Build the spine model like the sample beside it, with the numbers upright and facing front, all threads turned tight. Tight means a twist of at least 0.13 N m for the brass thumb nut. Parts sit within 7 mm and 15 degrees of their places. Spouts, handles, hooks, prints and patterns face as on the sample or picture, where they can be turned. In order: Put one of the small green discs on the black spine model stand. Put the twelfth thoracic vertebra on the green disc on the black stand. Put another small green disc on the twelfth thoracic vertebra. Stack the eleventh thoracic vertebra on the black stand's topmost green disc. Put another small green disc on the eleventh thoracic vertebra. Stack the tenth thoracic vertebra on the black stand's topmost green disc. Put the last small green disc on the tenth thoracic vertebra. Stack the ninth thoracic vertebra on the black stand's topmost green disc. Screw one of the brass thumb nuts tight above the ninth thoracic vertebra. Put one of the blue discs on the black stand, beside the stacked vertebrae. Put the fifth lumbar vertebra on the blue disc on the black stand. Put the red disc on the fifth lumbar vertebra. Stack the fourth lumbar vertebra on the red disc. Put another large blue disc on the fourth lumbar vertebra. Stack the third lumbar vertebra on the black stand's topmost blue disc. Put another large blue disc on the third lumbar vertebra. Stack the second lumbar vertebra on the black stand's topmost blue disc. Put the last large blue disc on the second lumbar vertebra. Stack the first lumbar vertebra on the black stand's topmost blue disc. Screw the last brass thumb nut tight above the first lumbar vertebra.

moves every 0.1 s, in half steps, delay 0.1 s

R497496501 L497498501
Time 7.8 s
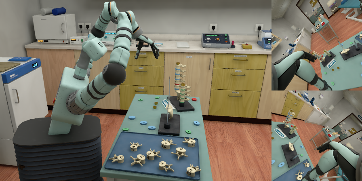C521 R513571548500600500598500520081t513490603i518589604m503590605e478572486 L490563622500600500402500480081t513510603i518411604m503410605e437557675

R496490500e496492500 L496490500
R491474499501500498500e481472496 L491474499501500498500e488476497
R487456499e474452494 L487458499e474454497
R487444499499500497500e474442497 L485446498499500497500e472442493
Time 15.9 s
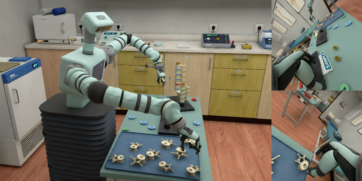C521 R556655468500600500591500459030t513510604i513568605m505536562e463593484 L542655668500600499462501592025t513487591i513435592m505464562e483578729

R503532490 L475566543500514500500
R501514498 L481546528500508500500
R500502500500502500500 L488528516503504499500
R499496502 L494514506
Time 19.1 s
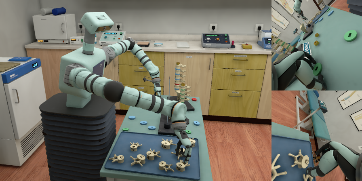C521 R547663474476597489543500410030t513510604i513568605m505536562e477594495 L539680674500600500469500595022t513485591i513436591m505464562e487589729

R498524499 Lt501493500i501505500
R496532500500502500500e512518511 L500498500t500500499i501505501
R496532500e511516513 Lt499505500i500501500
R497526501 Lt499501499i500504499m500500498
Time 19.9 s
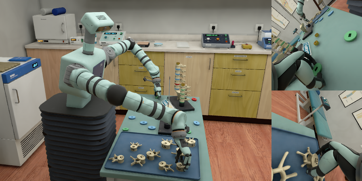C521 R547673474476596489542500409030t513510604i513568605m505536562e479599497 L538678674500600500468500595015t513481590i515443590m505464559e487588729

L486440457501494498500t501490497m500500497e499466495
L477424431500488500500
L473420415500484500500i502509496m500500497
L471422407500484500500
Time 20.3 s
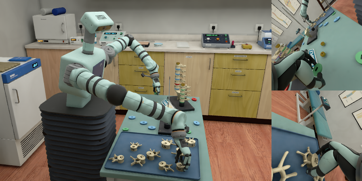C521 R547673474476597490542501409030t513510604i513568605m505536562e479599497 L534664661500600500461500592014t513480591i514443591m505463556e486580728

L472420405500484500500
L474418409499482502500m500500498
L477416413499482502500
L480414412497484501500
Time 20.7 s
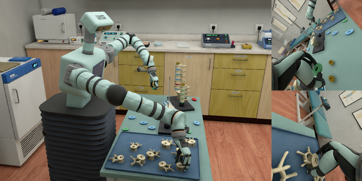C521 R547673474476597490542501409030t513510604i513568605m505536562e479599497 L529646640500600501450499587014t513480591i515443591m505463554e491576724

L484412412497486501500m500499499
L487412411499484502500e557468441
L490416409500484500500e560458424
L496424403498482499500
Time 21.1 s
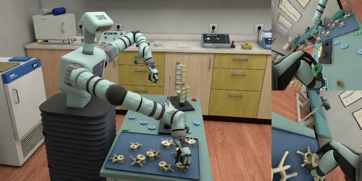C521 R547673474476597490542500409030t513510604i513568605m505536562e479599497 L527627620500600501440499580015t513480591i515443591m505463553e503569711

L505436396497480501500
L513450390499480502500
L522470386498478499500
L528490384498478499500
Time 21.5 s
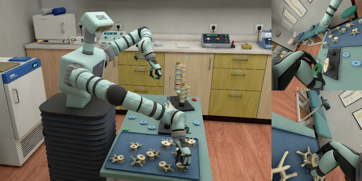C521 R547673474476597490542501409030t513510604i513568605m505536562e479599497 L530616596500600501428499570015t513480591i515443591m505462553e515561686

L531510386498478499500
L534526390498478499500
L534540397497478498500
L534552409497480498500
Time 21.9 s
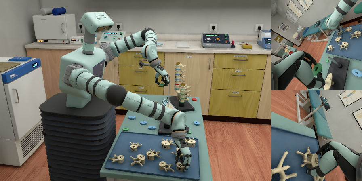C521 R547673474476597490542501409030t513510604i513568605m505536562e479599497 L538622571499600501418499557015t513480591i515443591m505462553e520563658

L529558431498486499500
L519560455498490499500
L512546479e503534467
L505530496e503520488
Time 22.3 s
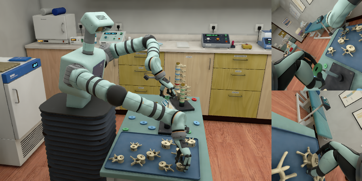C521 R547673474476597490542501409030t513510604i513568605m505536562e479599497 L542634559500600501413499550015t513480591i515443591m505462553e521571644

L501514503
hold
hold
hold
hold
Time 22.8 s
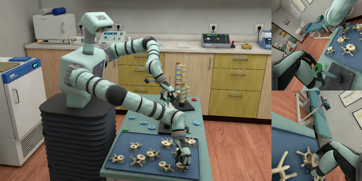C521 R547673474476597490542501409030t513510604i513568605m505536562e479599497 L543636559500600500413500550015t513480591i515443591m505462553e521572644

Lt502491496
R498494503 L498498503
L499498506
R498496503
hold
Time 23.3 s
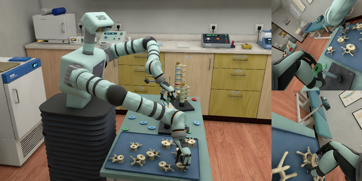C521 R547673474476597490542501409030t513510604i513568605m505536562e479599497 L543636559500600500413500550015t514480591i515443591m505462553e521572644

hold
hold
L497498501501496498500
L498500499506490497500
L500502500507490495500
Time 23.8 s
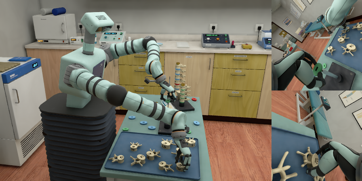C521 R547673474476597490542501409030t513510604i513568605m505536562e479599497 L543636559500600501412500548015t514480591i515443591m505462553e520572642

L499504502
L498506503
L498506503
L498506503
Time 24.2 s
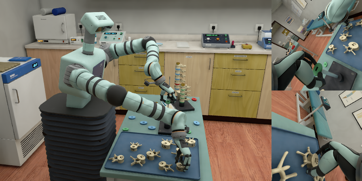C521 R547673474476597490542501409030t513510604i513568605m505536562e479599497 L543638559502600504411500545015t514480591i515443591m505462553e520572640

L498506503
hold
L499500502
hold
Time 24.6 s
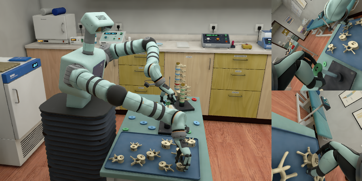C521 R547673474476597490542501409030t513510604i513568605m505536562e479599497 L543639559502600504411500545015t514480591i515443591m505462553e520573640

hold
L498496503
L498500503497500501500
L498506503494500503500
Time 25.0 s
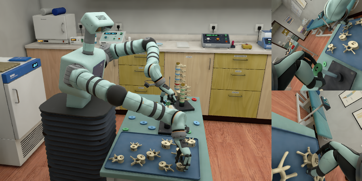C521 R547673474476597490542501409030t513510604i513568605m505536562e479599497 L543640559502600502411500545015t514480591i515443591m505462553e520573640

L498508503490500506500
L498506503481500510500
L498510503480500511500
L500524504484500507500
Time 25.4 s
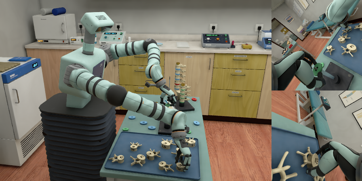C521 R547673474476597490542501409030t513510604i513568605m505536562e479599497 L543642559496600492411500545015t514480591i515443591m505462553e522577646

L498532503488500505500
L498530503490500506500
L499524502487500506500
L498520503478500510500
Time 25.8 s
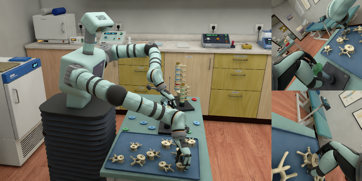C521 R547673474476597490542501409030t513510604i513568605m505536562e479599497 L543650559491598482411500545015t515480591i515443591m505462553e524584649

L498518503477500512500
L500516504481500510500
L498528503487500506500
L499548502
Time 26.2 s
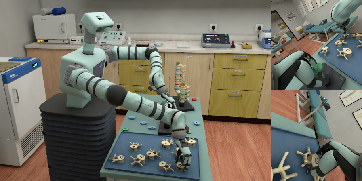C521 R547673474476597490542501409030t513510604i513568605m505536562e479599497 L543655559484594469411500545014t515480590i515443591m505462553e526593655

L499558502e498540492
L498554503
L498540503
L498526503
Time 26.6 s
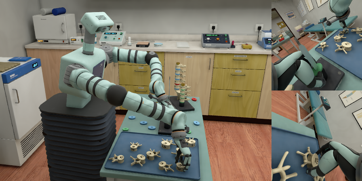C521 R547673474476597490542501409030t513510604i513568605m505536562e479599497 L543667558484594468411500545014t515479590i515443591m505462553e525600654

L499512502
L499504502
hold
hold
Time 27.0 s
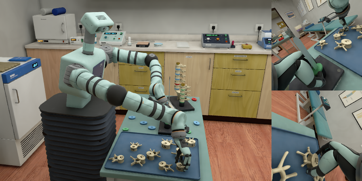C521 R547673474476597490542501409030t513510604i513568605m505536562e479599497 L543669558484594468411500545014t515479590i515443591m505462553e525602653

R498496503
Le497536510
L497498501e489574519
Le482588519
L498498503498500499500e474592513
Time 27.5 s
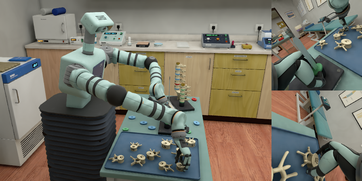C521 R547673474476597490542501409030t513510604i513568605m505536562e479599497 L543669558484594469411500545014t515479590i515443591m505462553e523614656

Le466592506
Le460590497
Le454588487
L499498502e453578482
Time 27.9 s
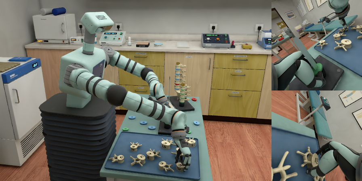C521 R547673474476597490542501409030t513510604i513568605m505536562e479599497 L543669558484593468411500545014t515479590i515443591m505462553e515634657

Le467546485
hold
hold
hold
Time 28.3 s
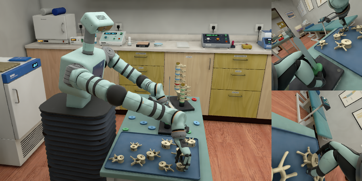C521 R547673474476597490542501409030t513510604i513568605m505536562e479599497 L543669558484593468411500545014t515479590i515443591m505462553e510639655

hold
Rt500506500i500495500 Lt499495498i500506498
R499496502499500502500 L499496502497500501500t500499500i500501500
Ri500495500 Lt500501500i500499500
Rt500504500i500495500 Lt500502500i500498500
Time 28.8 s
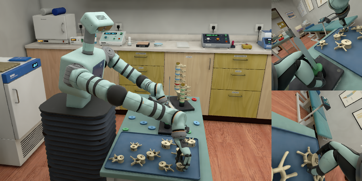C521 R547673474475596489542501409023t513515605i513564605m505536562e479599498 L543668558484593467411500545015t515480591i514442591m505462553e510640655

Rt500504500i500495500 Lt500503500i500498500
L498494503t500503500i500498500
Rt501510498i501490498m500500498 L498478503t498507501i499494500m500501503
R496494502t501517496i502484496m500500497 L496458502503500499500t498505500m500500505
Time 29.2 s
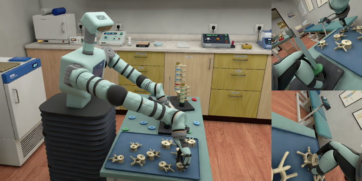C521 R547673474475596489542501409021t513516605i513562606m505536562e479599498 L543667559484593467411500545020t515484591i514439591m505463553e511639655

R494480506499494497500t501518496i502483496 L495428504t498503500m500500505
R492466509499484497500t501519496i502482496m500500497 L492402509m500500505
R486458520501462498500m500500497 L485388517m500500505
R479456532500440500500 L477386524500502500500
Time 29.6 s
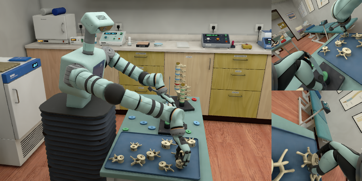C521 R546668476479597486555500417020t513517605i513562605m505536558e474594492 L541648560484593468411500545025t513487591i514435591m505463560e516631655

R475462539500428500500i502482495m500500497 L467390536500504500500
R474470540502424501500 L457402549m500500501
R475478543502422501500 L447428567499504502500
R474484545500420500500m500500498 L443458582501506503500
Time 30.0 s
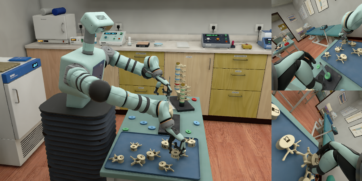C521 R541662484489597476591500460020t513517605i513561605m505537556e459588482 L532627571484593468412501547025t513487591i514435591m505463562e520622662

R474488549500420500500e450482478 L450490586502506501500
R474492552502422501500 L464512581
R476496553502422501500m500501498 L499524573501502503500
R475500555502422501500 L529532570
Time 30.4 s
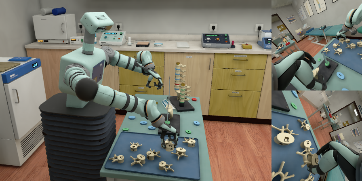C521 R536660495505596474598500519020t513517605i513561605m505537554e449584478 L526629588483593468413501549025t513487591i514435591m505463562e518624679

R476504558503422499500 L534540580499504502500
R476506560503422499500 L526544594499506502500
R475506559500424500500 L507544603500506500500e433536595
R472506556500424500500 L486542608500508500500e419530596
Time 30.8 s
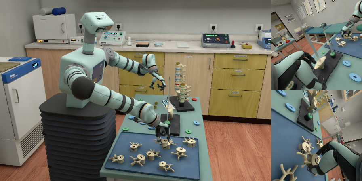C521 R531662509519597482566501575020t513517605i513561605m505538553e448583478 L531640611481593468415501553025t513487591i514435591m505463562e506632699

R472508553503422499500 L473540609500510500500e409520597
R471508550503422499500 L467540608502510501500e399512590
R470514547502424501500 L462542605502510501500e393508581
R471518541502428501500 L460542604500512500500e385504570
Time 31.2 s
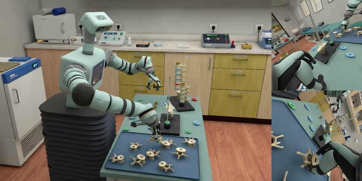C521 R525665519525597494520500598020t513517605i513561605m505538553e449592477 L525648632479593470419501559025t513487591i514435591m505463562e483635720

R475526534502440501500 L459546603501512503500e382504556
R482528527500454500500 L457546602501510503500e381502542
R488528516500474500500 L457548598502510501500e385506526
R493522508500490500500 L459550590502510501500
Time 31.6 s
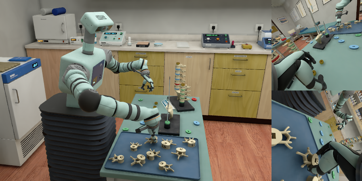C521 R521671525525597504485500599020t513517605i513561605m505538553e454598479 L515658654476593471424501565025t513487591i514435591m505463562e455636730

R497510501 L467550573502508501500
L473546554502506501500
R498498499500500500500 L484536532
L492524514
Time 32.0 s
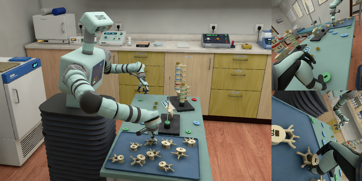C521 R521673525525597505484500599020t513517605i513561605m505538553e454600480 L510668667475593473427500569025t513487591i514435591m505463562e441637729

L495512504
hold
hold
hold
hold
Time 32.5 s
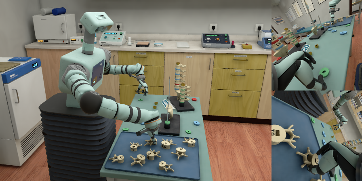C521 R521673525525597505484500599020t513517605i513561605m505538553e454600480 L509670667474593473427500569025t513487591i514435591m505463562e440638729

hold
R498496499 L499496497
hold
R498498499
R498498499
hold
Rt501514497i502487497 L498498499
Rt500505499i500495499 L495504497
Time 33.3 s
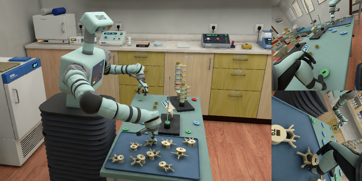C521 R521673525525597505484500599020t513517605i513562605m505538553e454600480 L510670667474593473427500569025t513487591i514435591m505463562e441638729

R500496500499500502500t500499500i500501500 L493512496
Rt500498500i500501500 L491520492e492522486
Rt500498500i500501500 L489524491
R497496501t500498500i500502500 L492524493498502499500
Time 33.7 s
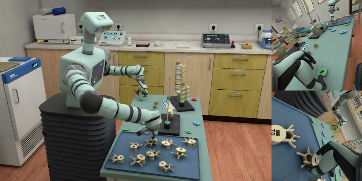C521 R521673525524597504484500599024t512514605i513564605m505538553e455600480 L508674666474593473427500569025t513487591i514435591m505463562e438642726

R497494501t500494500i500506500m500500502 L495524497
R497482501501506498500t500495500m500499505 L497518498500500500500
R497470501501518498500i500504500m500498506 L498510499
R497470501500542500500t500499500i500501500m500499506
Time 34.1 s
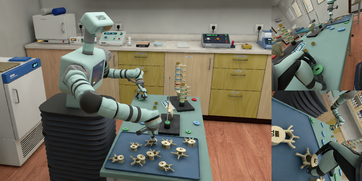C521 R521671525525597503488500599030t512510605i512569605m505537556e452597479 L508679665474593473428500569025t513487591i514435591m505463562e437644725

R495476501499564502500m500500505
R495484501499576502500e476450493 L499498502
R498492503501580503500m500501502e498438503
R500494504503570502500e511448509
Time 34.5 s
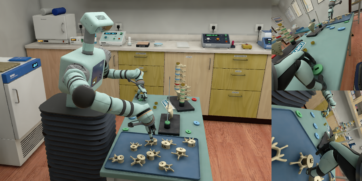C521 R521667524522597490537501593031t512509605i512569605m505536561e448586478 L508679665474593473428500569025t513487591i514435591m505463562e437644724

R499496506503558502500m500500501
R499496506502554501500e491524495
R500496504502564501500
R501496503502576501500
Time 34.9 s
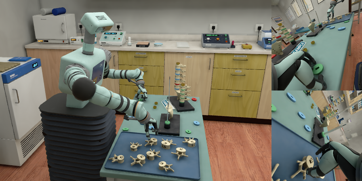C521 R520667526514598483574501567031t512509605i512569605m505536562e447588477 L508679665474593473428500569025t513487591i514435591m505463562e437644724

R506492506503584499500
R509488505503586499500
R507488504503586499500
R502488504503584499500
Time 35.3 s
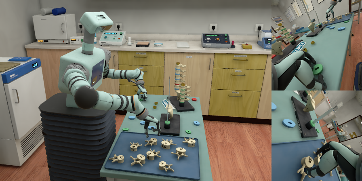C521 R521665526501598480600500510031t512509605i512569605m505536562e454595479 L508679665474593473428500569025t513487591i514435591m505463562e437644724

R502488501503584499500e563510532
R504486498500584500500e567498536
R502484497500584500500e565494543
R500484496500582500500e558484540
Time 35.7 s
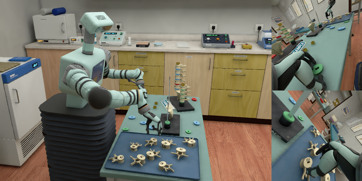C521 R522663526491598485586500448031t512509605i512569605m505536562e467596487 L508679665474593473428500569025t513487591i514435591m505463562e437644725

R499490495499572502500e551474539
R499496495499558502500e542474536
R499502495500540500500
R498506496500524500500
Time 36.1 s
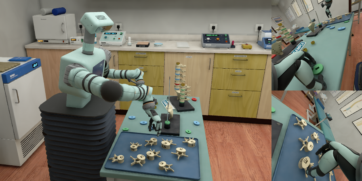C521 R522662526485599491551500414031t512509605i512569605m505536562e475591494 L508679665474593473428500569025t513486590i514435591m505463562e437644724

R498506496500512500500
hold
R497498501
hold
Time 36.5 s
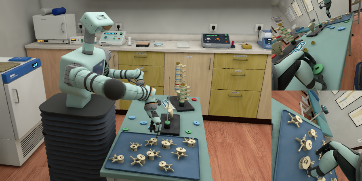C521 R522663525485599492544500410031t512509605i512569605m505536562e476592495 L508679665474593473428500569025t513486590i514435591m505463562e437644724

hold
R498506499
R497518498502500501500
R495530497
R497538498500500500500
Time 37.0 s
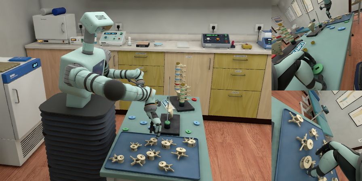C521 R522666525484599493544501410031t512509605i512569605m505536562e477594495 L508679665474593473428500569025t513486590i514435591m505463562e437644724

R496532500
R497520501
hold
R498500499 Lt500499500
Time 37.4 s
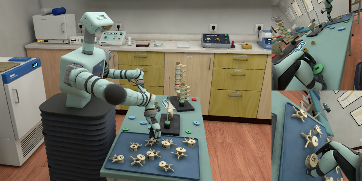C521 R522673525484598493544500410031t512509605i512569605m505536562e477598496 L508679665474593473428500569025t513486590i514435591m505463562e437644724

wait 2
Rt500502500i500498500
R497498501501500498500t500505500i500495500
hold
R498498499t500504500i500495500
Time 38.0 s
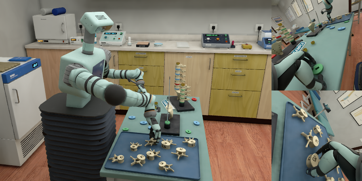C521 R522673525485599493544501410027t512512605i512566605m505536562e477598495 L508679665474593473428500569024t513486590i514435591m505463562e437644724

Rt500504500i500495500 Lt500501500
Rt500504500i500495500
hold
R498494499t501510498i501490498m500500498
